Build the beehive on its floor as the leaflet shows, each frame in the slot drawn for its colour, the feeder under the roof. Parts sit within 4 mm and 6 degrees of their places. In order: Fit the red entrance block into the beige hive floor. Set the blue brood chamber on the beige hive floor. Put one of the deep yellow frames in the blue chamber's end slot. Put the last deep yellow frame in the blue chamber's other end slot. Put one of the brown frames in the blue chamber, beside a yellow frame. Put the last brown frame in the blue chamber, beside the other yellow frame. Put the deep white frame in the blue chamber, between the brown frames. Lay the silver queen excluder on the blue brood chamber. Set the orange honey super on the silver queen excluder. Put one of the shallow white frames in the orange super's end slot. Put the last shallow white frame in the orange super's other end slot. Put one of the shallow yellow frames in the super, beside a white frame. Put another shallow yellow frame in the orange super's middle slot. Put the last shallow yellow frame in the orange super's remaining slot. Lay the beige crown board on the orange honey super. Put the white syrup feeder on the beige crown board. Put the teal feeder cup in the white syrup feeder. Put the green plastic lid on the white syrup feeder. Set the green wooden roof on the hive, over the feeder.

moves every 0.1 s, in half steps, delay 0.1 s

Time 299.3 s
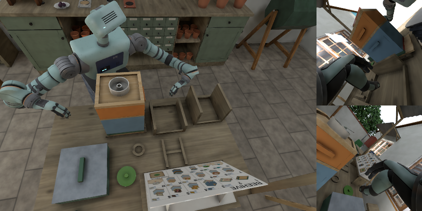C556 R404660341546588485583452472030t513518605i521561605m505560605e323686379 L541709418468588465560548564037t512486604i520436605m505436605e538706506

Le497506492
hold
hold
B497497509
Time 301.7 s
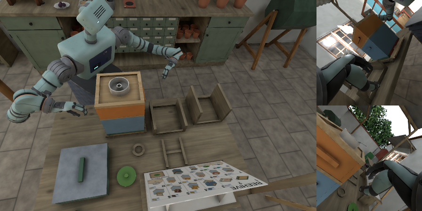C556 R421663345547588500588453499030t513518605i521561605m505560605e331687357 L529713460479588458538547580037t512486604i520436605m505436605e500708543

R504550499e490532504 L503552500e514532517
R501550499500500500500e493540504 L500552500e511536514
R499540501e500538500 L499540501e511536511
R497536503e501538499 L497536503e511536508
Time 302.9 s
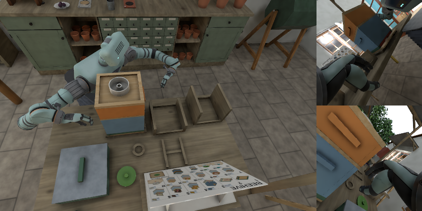C556 R421684345548588499588452499030t513518605i521561605m505560605e329707358 L529734460480588457538547580037t512486604i520436605m505436605e506726551

R499500501
hold
hold
R501498493501502499500
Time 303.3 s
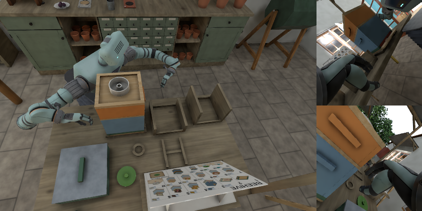C556 R421685345548588499588452499030t513518605i521561605m505560605e329707358 L529734460480588457538547580037t512486604i520436605m505436605e506726551

R507498473506504497500e514508486
R514500446513510496500e528512474
R523506419517516497500e535512467
R533514398521520498500e550512457
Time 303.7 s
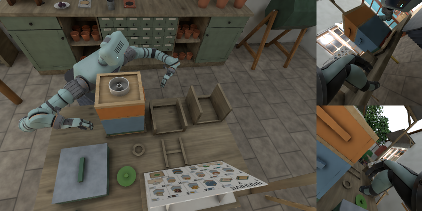C556 R425685334550587504586451488030t513518605i521561605m505560605e334709353 L529734460480588457538547580037t512486604i520436605m505436605e506726551

R542526379524526501500e562510451
R549538366524532507500e569504450
R549552358523538514500e574496450
R545562354521542521500e579486451
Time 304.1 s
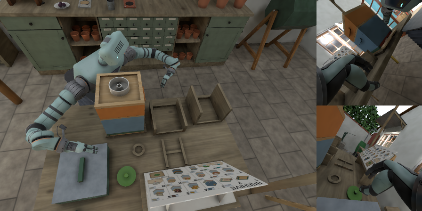C556 R434692309548587510584458465030t513518605i521561605m505560605e345710345 L529734460480588457538547580037t512486604i520436605m505436605e506726551

R534564354517546528500e577476455
R514562360513552532500e572466461
R489554366507556535500e562460471
R462540376502556535500e556458477
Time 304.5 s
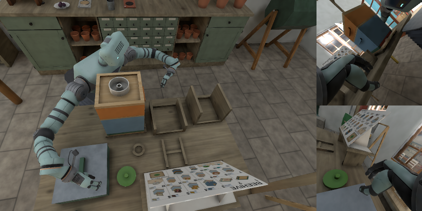C556 R439708274528596509570487430030t513518605i521561605m505560605e365702334 L529734459480588457538547580037t512486604i520436605m505436605e506726551

R438524389498554534500e546458484
R423512408496552530500e535460487
R419502426495546526500e525464491
R424494446495538523500e521474496
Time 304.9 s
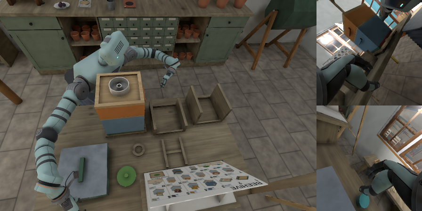C556 R423713252508600503541499409030t513518605i521561605m505560605e373693331 L529734460480588457538547580037t512486604i520436605m505436605e506726551

R439490465495530517500e514480497
R462492482496518510500e510490498
R483494495e507496499
hold
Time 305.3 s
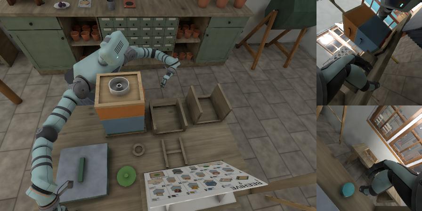C556 R414712247501600501528500404030t513518605i521561605m505560605e374690331 L529734460480588457538547580037t512486604i520436605m505436605e506726551

hold
R497496503
R497498503t500498500i499502501m500503500
R499510504t500492500i499508501m500508500
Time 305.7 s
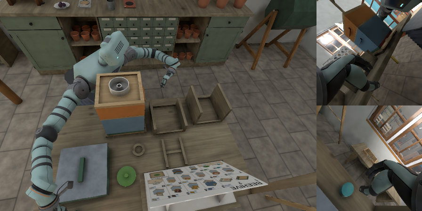C556 R414712246500600500528500404030t513518605i521561605m505560605e374689331 L529734460480588457538547580037t512486604i520436605m505436605e506726551

R499524504t500487500i500513500m500514500
R499542504t500487500i500512500m500512500
R497556506m500508500
R497556506500502500500
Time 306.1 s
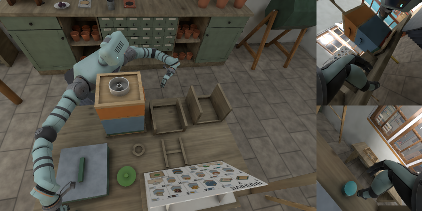C556 R414721247500600500528500404057t513505605i520575606m505574606e371693332 L529734460480588457538547580037t512486604i520436605m505436605e506726551

R499550504
R499540504
R497528503
R497514503
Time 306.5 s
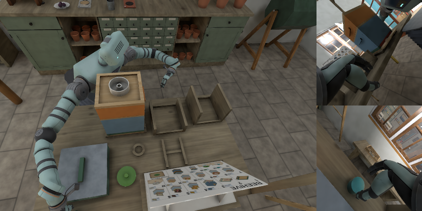C556 R414731247500600500527500404060t513503605i520575606m505575606e369697332 L529734460480588457538547580037t512486604i520436605m505436605e506726551

hold
hold
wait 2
R500496503
hold
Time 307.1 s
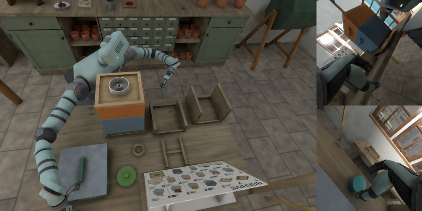C556 R414732247500600500527500404060t513503605i520575606m505575606e369697332 L529734460480588457538547580037t512486604i520436605m505436605e506726551

R499496504
hold
hold
R497520503
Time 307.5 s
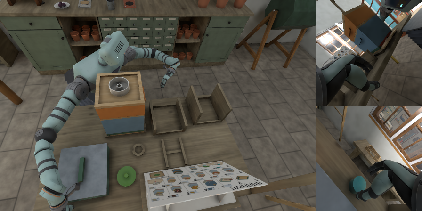C556 R414731247500600500527500404060t513503605i520575606m505575606e369697332 L529734460480588457538547580037t512486604i520436605m505436605e506726551

R499542501500498500500
R499544501
R499534501
R499516504
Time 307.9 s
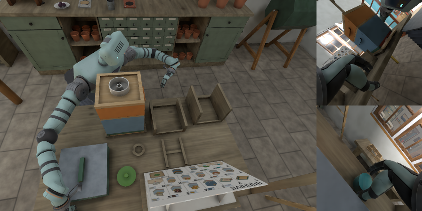C556 R414741247500600500527500404060t513503605i520575606m505575606e369701332 L529734459480588457538547580037t512486604i520436605m505436605e506726551

R499504504
hold
hold
Rt500502500i500499500m500497500
Rt500505500i500497500m500495500
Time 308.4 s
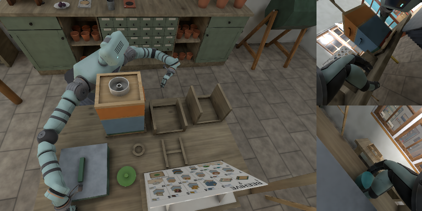C556 R414742247500600500527500404059t513503605i520575606m505575606e369701333 L529734460480588457538547580037t512486604i520436605m505436605e506726551

hold
Rt500504500i500497500m500495500
Rt500504500i500497500m500495500
Rt500504500i500497500m500495500
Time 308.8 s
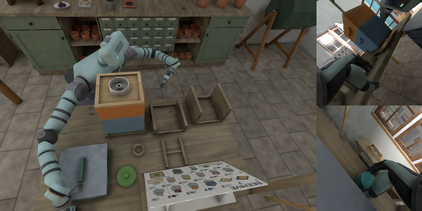C556 R414742247500600500527500404050t513508605i520572606m505569606e369701333 L529734460480588457538547580037t512486604i520436605m505436605e506726551

Rt500504500i500496500m500495500
Rt500504500i500496500m500494500
Rt500499500i500496500m500499500
Ri500495500
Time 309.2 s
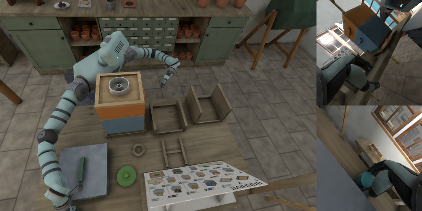C556 R414742247500600500527500404044t513510605i520567606m505565606e369701333 L529734460480588457538547580037t512486604i520436605m505436605e506726551

Ri500495500
Ri500494500
Ri500499500m500499500
Rt500507499i500498499m500496499
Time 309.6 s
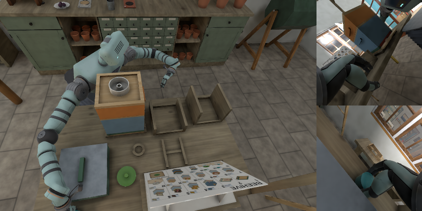C556 R414742247500600500527500404043t513508605i520563606m505565606e369701333 L529734460480588457538547580037t512486604i520436605m505436605e506726551

Rt501513499i500496499m500494498
Rt501516498i499493498m500493498
R499492501t501514499i499493499
R497482503t500510499i499494499m500494499
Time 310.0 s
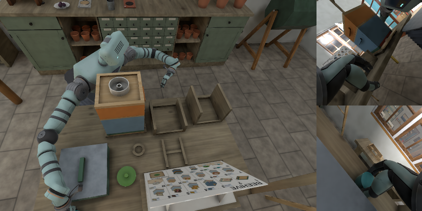C556 R414741247500600500527500404040t513511604i520563605m505564605e369701333 L529734460480588457538547580037t512486604i520436605m505436605e506726551

R499468504
R499450507
R500436511
R499426516
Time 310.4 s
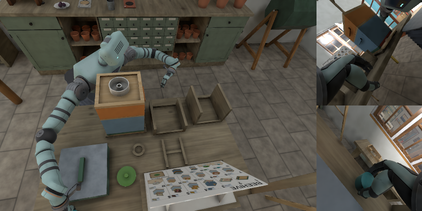C556 R414734248500600500527500404040t513510604i520563605m505564605e368699332 L529734460480588457538547580037t512486604i520436605m505436605e506726551

R497418517
R499420518
R499432518
R496450516
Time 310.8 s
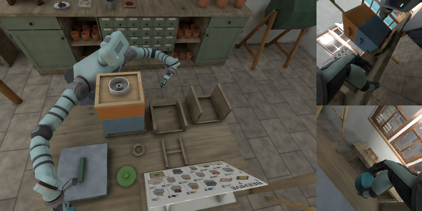C556 R415716251500600500527500404040t513510604i520563605m505563605e367689333 L529734460480588457538547580037t512486604i520436605m505436605e506726551

R497464514
R499480510
hold
hold
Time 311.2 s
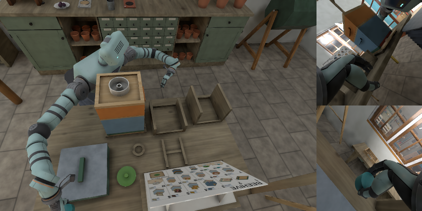C556 R414712253500600500527500404040t513510604i520563605m505563605e366687333 L529734460480588457538547580037t512486604i520436605m505436605e506726551

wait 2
R497494503 L499496504
R497484503e504494499 L497486503499500499500e500492497
R496468504499500499500e504482501 L497470503e499474496
R493452507e506470503 L497454503499500499500e496456496
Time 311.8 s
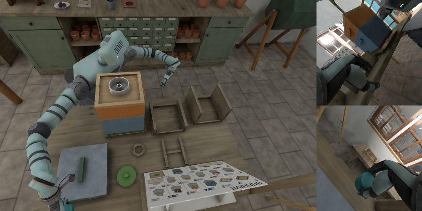C556 R415709252500600500528500404040t513510604i520563605m505563605e366686333 L529732460480588457538548579037t512486604i520436605m505436605e506725551

R494444506499500499500e511464503 L497446503499500499500e497446494
R496440504e518464501 L499440504e499444493
R500450503e517466503 L500450503e496448493
R501458501e516464504 L500456500e496452493
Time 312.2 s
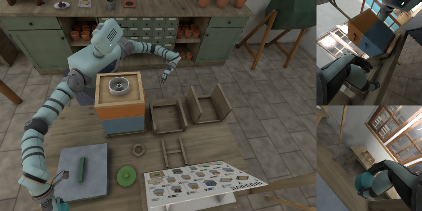C556 R413697253501600499528499404040t513510604i520563605m505563605e367677334 L528720460481588456539548579037t512486604i520436605m505436605e505714551

R500462503t502511499m500495499e516466504 L500460500e494458492
R500460503e516466504 L499460501e494458492
R499460501e517464505 L499462501e494458492
R499462501e518464507 L500464503e494458492
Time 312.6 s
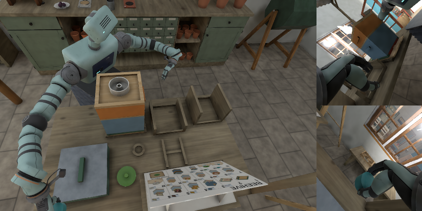C556 R414688253501600499528499404040t514510605i520563605m505563605e370667336 L528711460480588456538548579037t512486604i520436605m505436605e503701550

R500462503e521462507 L500464503e494458492
R500466503e523462508 L499464501e494458489
R501472501e523462508 L500470500501500501500e493460487
R501484501500500503500e521472507 Le494472489
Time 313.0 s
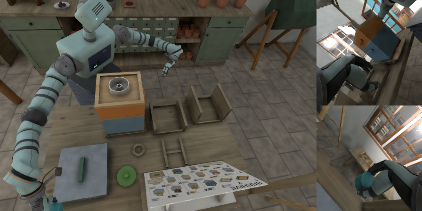C556 R414681253501600500528499404040t514510605i520563605m505563605e373660337 L529704460480588456538548579037t512486604i520436605m505436605e502694549

R501498501e517492503
R501502501t499511499
hold
L499494501500500500500
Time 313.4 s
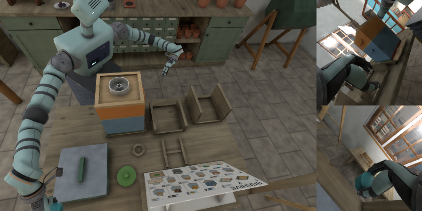C556 R415681252499600500528500404040t513510604i520563605m505563605e375657338 L529704459480588457538548579037t512486604i520436605m505436605e501691548

hold
R497484509
R500464514500498500500
R506448525500492500500
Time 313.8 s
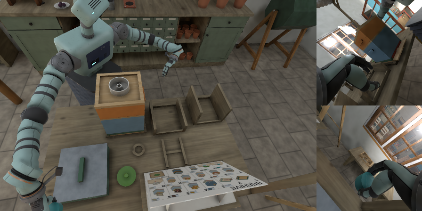C556 R415679253500600500528500404040t512510604i520563605m505564605e375657338 L529704460479588457538548579037t512486604i520436605m505436605e501691548

R515438548500486500500
R522436569500480500500t501512499m500494499
R525442583501474499500t501514498i499493499m500493498
R529452590501472499500t502515498
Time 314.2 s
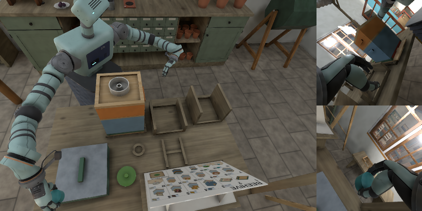C556 R419667264499600499539499408040t512510604i520563605m505564605e369655338 L529704460479588457538548579037t512486604i520436605m505436605e501691548

R531458594501470499500
R532464596503470500500
R531468597503470500500t501515498
R531470597504468499500
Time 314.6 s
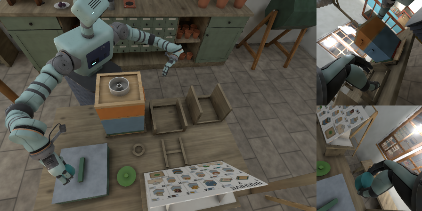C556 R426659284499600498558499419040t513511604i520563605m505563605e361654340 L529704460479588457538548579037t512486604i520436605m505436605e501691548

R532470599504468499500
R532472599503470500500e500492500
R532472599503470500500
R534472597503468500500
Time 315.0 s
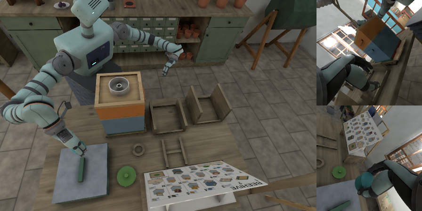C556 R434653308499600498577499436040t513511604i520563605m505563605e357650341 L529704460479588457538548579037t512486604i520436605m505436605e501691548

R532472599503468500500
R531472597504468499500e521488496
R532472599504468499500e532492493
R534472597501470499500e535488493
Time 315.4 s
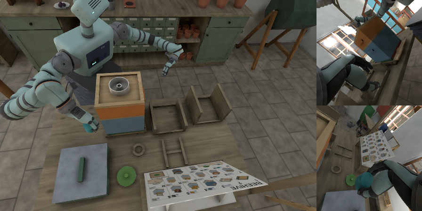C556 R441647330499600499590500456040t513511604i520563605m505563605e361647340 L529703460479588457538548579037t512486604i520436605m505436605e501690548

R534472597501468499500e541488492
R532470599503468500500e549486492
R532472599503468500500e555490492
R534474597501468499500e564488495
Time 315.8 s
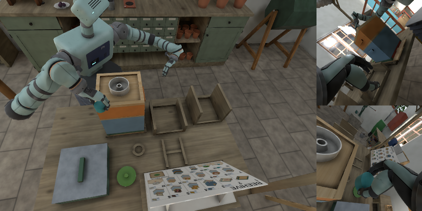C556 R448642351499600499598501479040t513511604i520563605m505563605e370643339 L529704460479588457538548579037t512486604i520436605m505436605e501690548

R532474599501468499500e566486498 L499496501
R532478599503470500500e571490499
R532484596503470500500e575492503
R529490587501472499500t499515498e569496506
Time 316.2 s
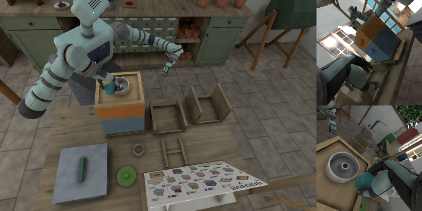C556 R456638371499600499600501501040t513511604i520563605m505563605e385640339 L529704460479588457538548579037t512486604i520436605m505436605e501690548

R525498575501476499500e561506506
R518510556501482499500e545512505
R507520530501490499500t501513498i500494499e521520501
R500520511t501510499i500495500m500495499
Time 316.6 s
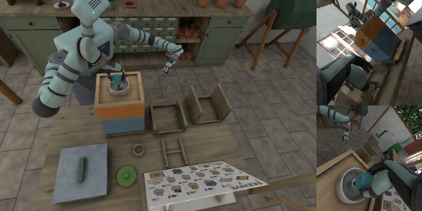C556 R460641384500600499599500514040t512511604i520563605m505564605e394641340 L529704460479588457538548579037t512486604i520436605m505436605e501690548

R497510503503498500500
hold
Ri499495499
hold
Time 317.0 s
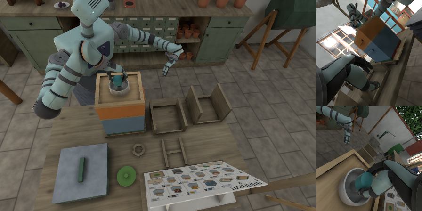C556 R460642384500600500599500515040t512511604i520563606m505564605e394642340 L529704460479588457538548579037t512486604i520436605m505436605e501690548

hold
hold
R496498499
hold
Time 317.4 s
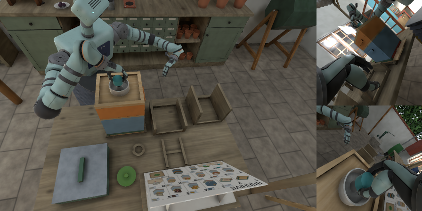C556 R460642384500600500599500515040t512511604i520563606m505564605e394642340 L529704460479588457538548579037t512486604i520436605m505436605e501690548

hold
R501514501497500500500
R503532503
R501536501
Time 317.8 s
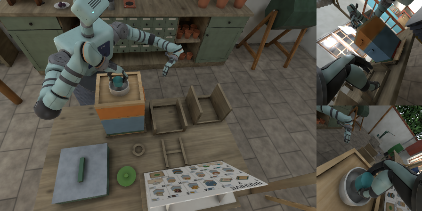C556 R461646384500600499599501515040t512511604i520563606m505564605e394645340 L529704460479588457538548579037t512486604i520436605m505436605e501690548

R497536500
R497528500t502510499
R497520500e503524500
R497510500e504514501
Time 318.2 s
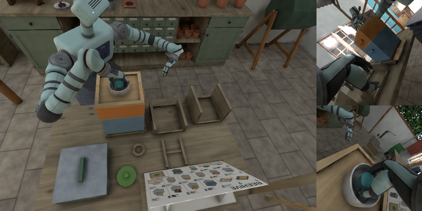C556 R461653384500600499599500515040t513510604i520563606m505564605e393650339 L529704460479588457538548579037t512486604i520436605m505436605e501690548

Re504508501
Rt501512499i499494499m500494499
Rt501513498i499493499m500493498
Rt501511499i499495499m500495499
R497498500t500504500i500498500m500498500
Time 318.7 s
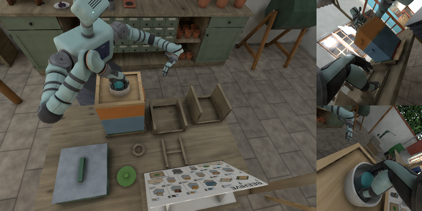C556 R461653384500600499599500515041t513510604i520563606m506564606e393651339 L529704460479588457538548579037t512486604i520436605m505436605e501690548

R497496500t500499500i500501500m500501500
Rt500498500i500501500m500502500
R497494500t500498500i500502500m500502500
Rt500498500i500503500m500503500
R499494501t500496500i500504500m500505500
R499488501t500497500m500505500
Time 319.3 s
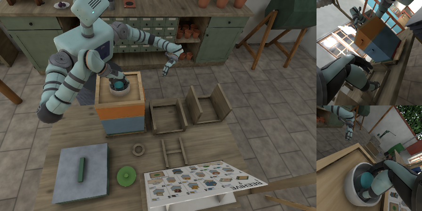C556 R461653384500600499599500515047t513507604i520567606m506566606e393650339 L529704460479588457538548579037t512486604i520436605m505436605e501690548

R497480500t500499500m500505500
R497470500t500501500
R499460501
R499460501i500502500
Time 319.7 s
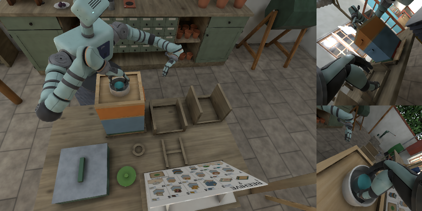C556 R461647384499600499599501515051t513506604i520569606m506571606e394645340 L529704460479588457538548579037t512486604i520436605m505436605e501690548

R497464500t500501500
R496478501
Rt499501500
Rm500499500
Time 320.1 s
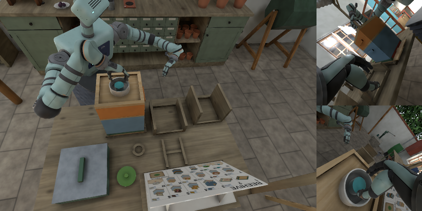C556 R461642384500600499599501515051t513507604i520570606m506571606e394642340 L529704460479588457538548579037t512486604i520436605m505436605e501690548

hold
R497496497t500503500i500497500m500497500
R500488480499506499500t500505500i500495500m500495500
R501482459499514499500t500505500m500495500e493500499
R503494433500518500500t500505500i500496500m500495500e487514496
R506512414500518500500t500501500i500499500m500499500
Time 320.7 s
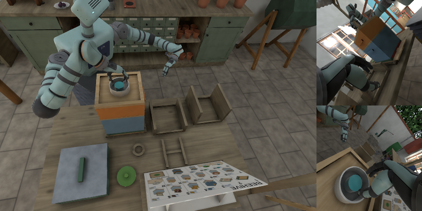C556 R461640379500600499599500510043t513511605i520566606m506567606e393641340 L529704460479588457538548579037t512486604i520436605m505436605e501690548

R509526402500520500500t500505499i499497499m500497499
R509532399499520499500t500501500i500499500m500499500
R507536401499518499500t500503500i500498500m500497500
R507540401497518500500t500507499i500496500m500496499e493546499
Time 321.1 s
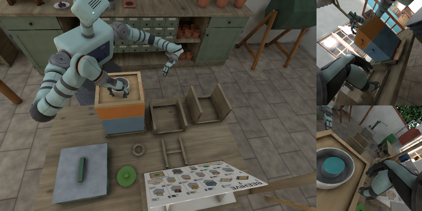C556 R464647356500600500600500494036t513515604i520564605m506564605e386650338 L529704460479588457538548579037t512486604i520436605m505436605e501690548

R507540401497520500500t500501500i499500500m499500500e500546500
R507540401499520499500t500499500i500501500m500502500e504540501
R509542402499518499500e509536503
R509544402497518500500m500501500e514534505
